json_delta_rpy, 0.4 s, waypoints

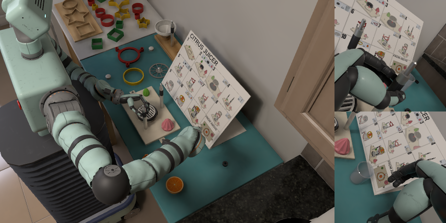R 392 -397 992, 0 1 -100, 76 65 0, 65, tips 12 0 104, 17 78 106, 4 78 105. L 322 -144 928, 9 -97 -22, -100 -9 0, 15, tips 13 -22 104, 18 -50 106, 4 -51 106. Base. Camera 33 -878 1999, 28 52 -81, 88 -48 -1

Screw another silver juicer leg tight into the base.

{"right": {"position": {"x": -0.1, "y": 0.0, "z": 0.3}, "rotation": {"roll": -0.1, "pitch": -0.2, "yaw": -0.2}, "grip": 0.82, "thumb": {"thumb_x": 0.2, "thumb_y": -0.3, "thumb_z": -0.5}, "index": {"index_x": 1.0, "index_y": -0.9, "index_z": -0.1}, "middle": {"middle_x": 0.2, "middle_y": 0.7, "middle_z": 0.7}}, "left": {"position": {"x": -1.2, "y": -0.4, "z": 0.1}, "rotation": {"roll": 0.0, "pitch": 0.0, "yaw": -0.1}, "grip": 0.00, "thumb": {"thumb_x": 3.2, "thumb_y": -31.5, "thumb_z": -12.6}, "index": {"index_x": -1.2, "index_y": 20.2, "index_z": -10.7}, "middle": {"middle_x": 0.0, "middle_y": 9.9, "middle_z": -5.8}}, "base": {"forward": -0.1, "left": 0.2, "turn_left": 0.0}}
